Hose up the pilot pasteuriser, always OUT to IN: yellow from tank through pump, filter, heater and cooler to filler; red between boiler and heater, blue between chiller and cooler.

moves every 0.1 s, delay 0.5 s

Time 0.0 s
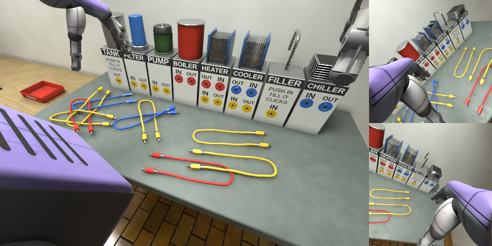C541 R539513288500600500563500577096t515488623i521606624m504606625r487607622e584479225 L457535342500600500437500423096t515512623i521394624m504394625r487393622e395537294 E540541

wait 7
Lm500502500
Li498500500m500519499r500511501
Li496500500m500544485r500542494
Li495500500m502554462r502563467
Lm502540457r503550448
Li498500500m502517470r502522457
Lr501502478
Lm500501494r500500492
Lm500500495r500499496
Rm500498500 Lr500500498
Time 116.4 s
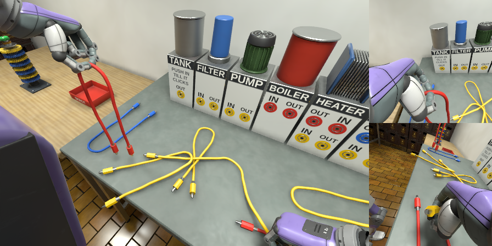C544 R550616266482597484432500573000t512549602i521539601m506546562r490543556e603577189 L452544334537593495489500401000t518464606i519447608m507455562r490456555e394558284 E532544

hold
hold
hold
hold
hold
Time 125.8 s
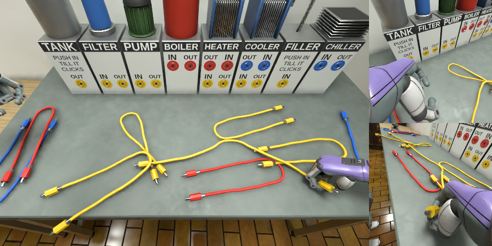C552 R591624287478595476426500568000t512549602i521539601m506546562r490543556e628529231 L399577317542587474483480404016t517475607i517432608m507456575r490460566e379548235 E500552

R531500500500511499500
R531501500500512500500
R529503500500511500500
R522506500500508500500
R515508500499506500500
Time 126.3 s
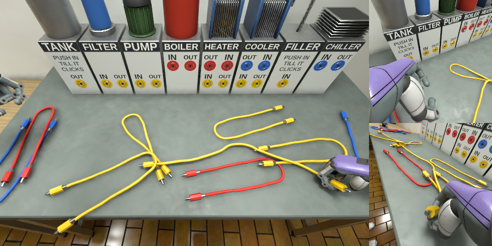C552 R602622288475595479436500577000t512549602i521539601m506546562r490543556e628524231 L399577317542587474483480404016t517475607i517432608m507456575r490460566e379548235 E500552

R508506500
R503502500
hold
hold
R500501500500500500500
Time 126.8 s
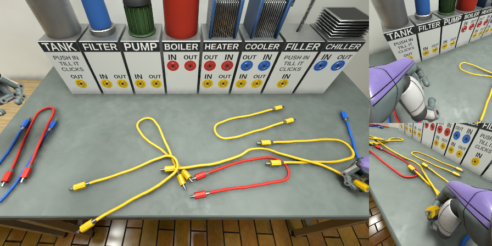C552 R616624288472595484451500587000t512549602i521539601m506546562r490543556e628527228 L399577317542587474483480404016t517475607i517432608m507456575r490460566e379548235 E500552

Rt508509494i501498496m500500502r500499502
R501500500t504488503i498519505m500498506r500499505
Rt501473504i496532507m500498507r501497507
Rt503470504i496532506m501498507r500498507
Rt503478503i496533502m500499506r500499505
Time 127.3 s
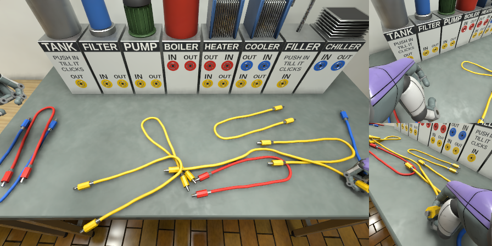C552 R617625288471595484452500588000t512549602i521539601m506546562r490543556e628527228 L399577317542587474483480404016t517475607i517432608m507456575r490460566e379548235 E500552

Rt503492500i496522498m500500505r500500503
Ri496517497m500499504
Rm500498503
Rt501504499i499496499m500497499
Rt501511498i501486498m500498496r500500497
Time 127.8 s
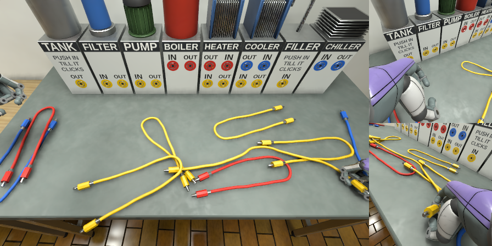C552 R617625288471595484452500588018t514523606i518567608m506545571r490540564e628527228 L399577317542587474483480404016t517475607i517432608m507456575r490460566e379548235 E500552

Rt502517496i503480495
Rt502514496i502482494m500500497r500500497
Ri502485495m500500497r500500497
R500499499t501510497i500489497m500500497
Rt501508498i500492498m500500497r500500497
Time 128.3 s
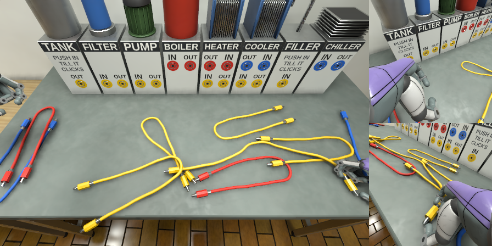C552 R617625288471595484452500588026t516521606i516580606m506545576r490540566e628528228 L399577317542587474483480404016t517475607i517432608m507456575r490460566e379548235 E500552

R500497500t501506499i500494499r500501497
R500491500t501504499i500495499m499500497
R500484501t501503500i500496500r500501498e500492493
R501474501t501502500i500497499m500500497r500501499
R500469500i500498499
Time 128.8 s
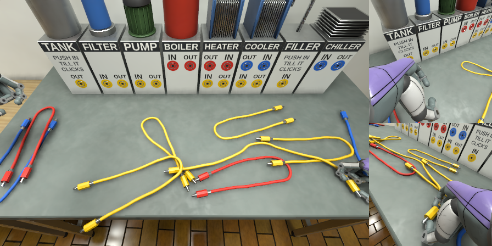C552 R617624288471595484452500588018t516525605i518572606m507545571r490540561e628527228 L399577317542587474483480404016t517475607i517432608m507456575r490460566e379548235 E500552

R500479499t501502500m500499499r500500502
Rt501501500m500499501r500500503
Ri500498499m500499502r500499503
Rm500499503r500499503
Ri500499500m500500503
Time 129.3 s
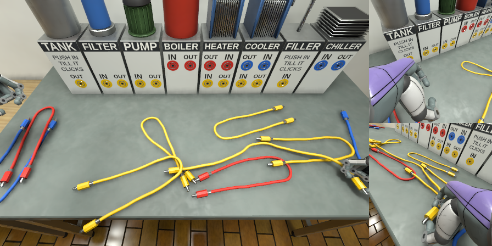C552 R617615288472595484452500588019t516524606i517573608m506545567r490542557e628520224 L399576317542587474483480404016t517475607i517432608m507456575r490460566e378548234 E500552

R500501501t501501501r500500502
R500505504t501498505i499502504m500500502r500500502
R500511507t498489512i499506509m500500502r500500503
R500514509t498483513i498513512m500500504r500500503
R500514509t497486508m500500503
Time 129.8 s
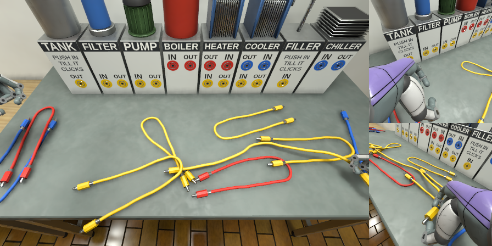C552 R617612288471595484452500588019t516524606i517573608m506544569r490541561e628519223 L399576317542587474483480404016t517475607i517432608m507456575r490460566e378548234 E500552

R500512507t497493503i499506504
R500510506i500502501
Rt500499500
Rt502499500
hold
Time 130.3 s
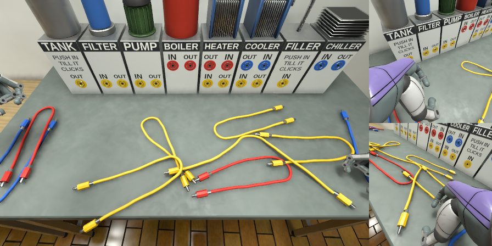C552 R617617291471594484452500588038t515511619i515584619m506544573r490541565e628525226 L399577317542587474483480404016t517475607i517432608m507456575r490460566e378548234 E500552

hold
Rt501500500
hold
R500499500
R500497500
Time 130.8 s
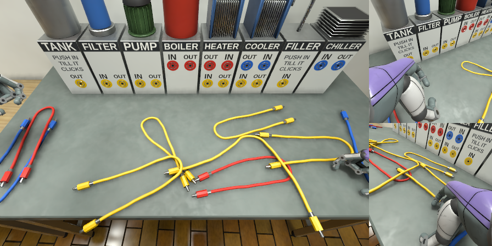C552 R617620293471595484452500588044t515506620i515587621m506544574r490541566e628528228 L399577317542587474483480404016t517475607i517432608m507456575r490460566e378548234 E500552

R500489500
R500480500
R500470500 L500500500
R500464500
R500462500
R500467500
R500482500
hold
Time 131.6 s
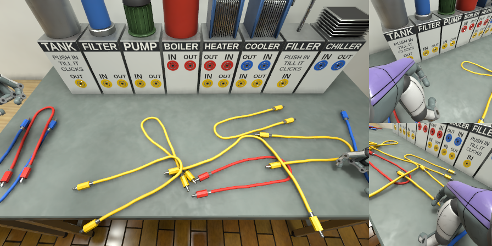C552 R617614293471595484452500588044t515506620i515587621m506544574r490541566e628522225 L399576317542587474483480404016t517475607i517432608m507456575r490460566e378548234 E500552

hold
hold
R500500500
B499502500
B498506500
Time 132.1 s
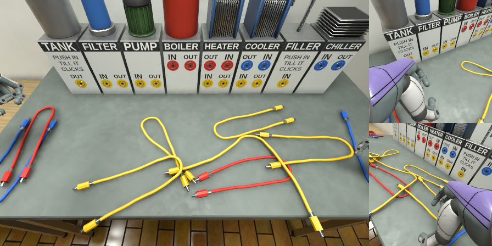C552 R617599293472595484452500588044t515506620i515587621m506544574r490541566e627515221 L399577317542587474483480404016t517475607i517432608m507456575r490460566e379548234 E500552

B497509500
B496512500
B495515500
B494518500
B494520500
B493522500
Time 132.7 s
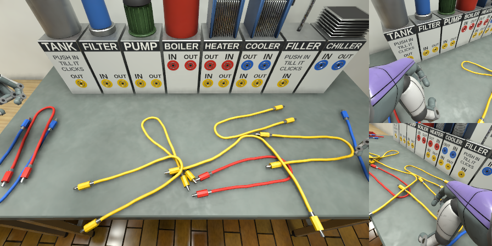C552 R617599293471594484452500588044t515506620i515587621m506544574r490541566e626515221 L399576317542587474483480404016t517475607i517432608m507456575r490460566e378548234 E500552

B492524500
B491527500
B491530500
B490531501
B489533501
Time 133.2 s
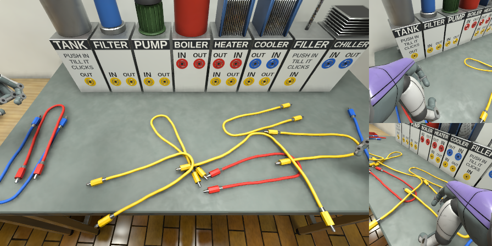C552 R617599293471595484452500588044t515506620i515587621m506544574r490541566e626515221 L399576317542587474483480404016t517475607i517432608m507456575r490460566e377548234 E500552

B489534500
B489536500
B488537500
B488538500
B488538500
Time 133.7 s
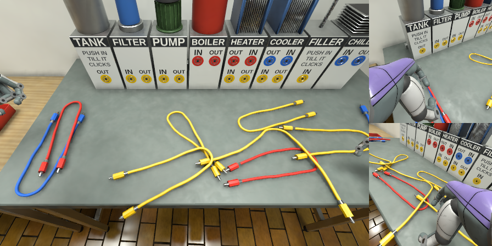C552 R617599293471595484452500588044t515506620i515587621m506544574r490541566e625515221 L399577317542587474483480404016t517475607i517432608m507456575r490460566e377548234 E500552

B488539500
B487540500
B487540501
B487540501
B487540500
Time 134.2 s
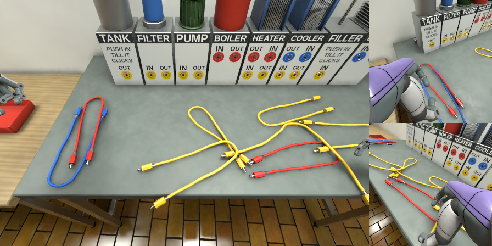C552 R617599293471595484452500588044t515506620i515587621m506544574r490541566e625515221 L399577317542587474483480404016t517475607i517432608m507456575r490460566e377548234 E500552

B488539500
B488538500
B488537500
B488536500
B489534500
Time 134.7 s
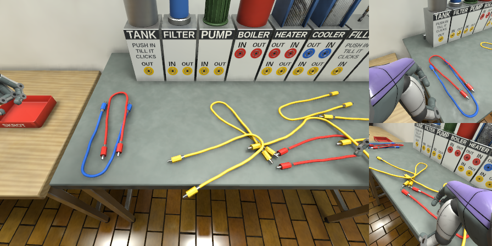C552 R617599293471595484452500588044t515506620i515587621m506544574r490541566e625515221 L399577317542587474483480404016t517475607i517432608m507456575r490460566e376548234 E500552

B489533500
B490532500
B491530501
B491528501
B491526500
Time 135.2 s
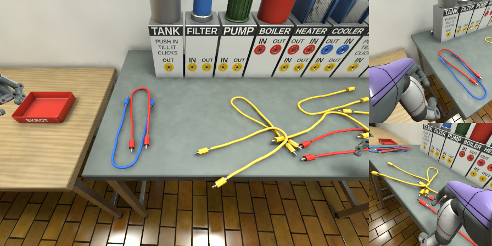C552 R617599293471595484452500588044t515506620i515587621m506544574r490541566e625515221 L400577317542587474483480404016t517475607i517432608m507456575r490460566e377548234 E500552

B493523500
B494521500
B494518500
B495516500
B496513500
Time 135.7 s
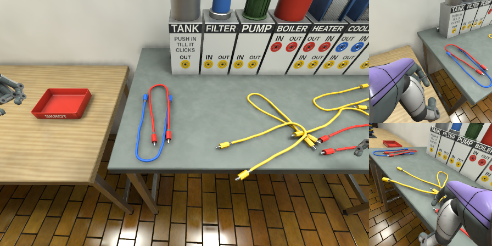C552 R617599293471595484452500588044t515506620i515587621m506544574r490541566e626515221 L400577317542587474483480404016t517475607i517432608m507456575r490460566e377548234 E500552

B497510500
B497507500
B498504500
hold
hold
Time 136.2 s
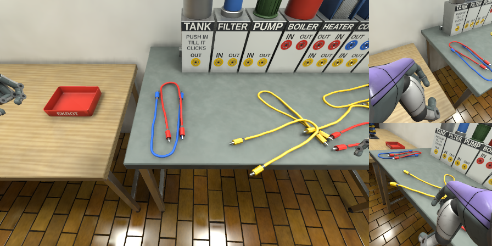C552 R617599293471595484452500588044t515506620i515587621m506544574r490541566e626515221 L400577317542587474483480404016t517475607i517432608m507456575r490460566e378548234 E500552

hold
hold
hold
R489497507t500500499i500499498
R476495516499500501500t500505493i500494490
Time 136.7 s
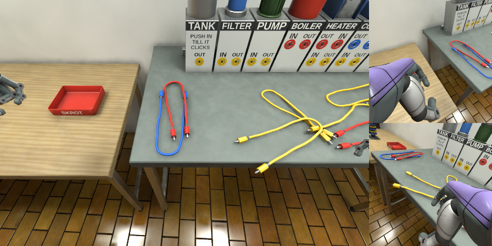C552 R617599293471595484452500588044t515506620i515587621m506544574r490541566e627515222 L399577317542587474483480404016t517475607i517432608m507456575r490460566e379548235 E500552

R462494525498501503500t501512487i501489487
R452493533498502504500t501511488i501489490
R447495537498502505500t501509493i501490496
R448499537498502506500t501507498i501494499
R448503537497502507500t501503499i501495499
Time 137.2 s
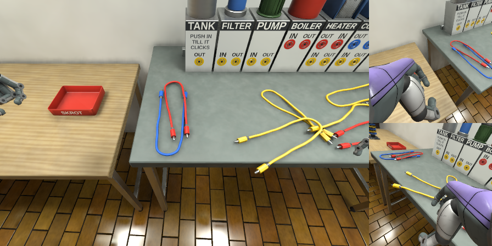C552 R614598295471594484452500588043t515507620i515586620m506544574r490541566e627515223 L399576317542587474483480404016t517475607i517432608m507456575r490460566e378548235 E500552

R448508536497503507500t500501500i500498500
R450516534498503506500t500501500
R452523531498502506500t500503500
R459531523498502505500t500503499i501496499m500500499
R469535515499502503500t500501500i500499500m500499500e485527520
